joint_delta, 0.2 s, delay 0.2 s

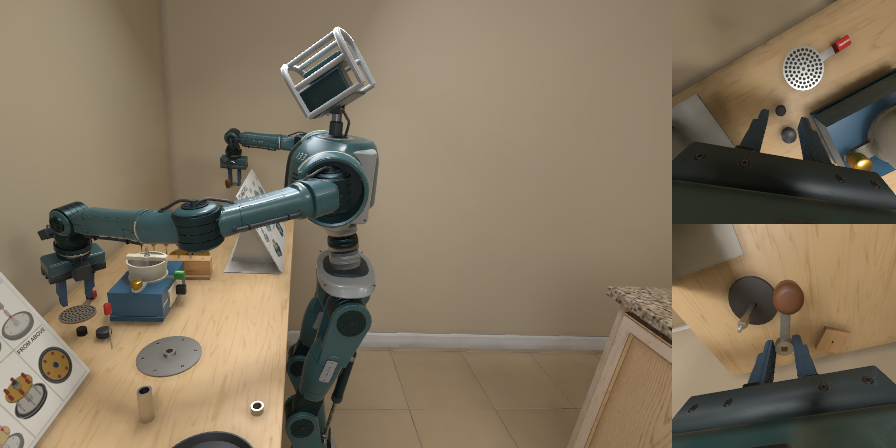R joints 74 83 -71 79 -102 92 88, 400 -615 174, -1 -17 -98, 100 -5 0, 24. L joints 81 35 -88 58 -90 71 -19, 629 257 103, 17 -15 -97, -66 -75 0, 42. Torso joints 484. Base. Camera 138 1088 606, -11 -94 -33, -99 9 8

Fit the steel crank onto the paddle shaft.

R573431516559496564329476 L474502472501490426581500 T501 B500500500
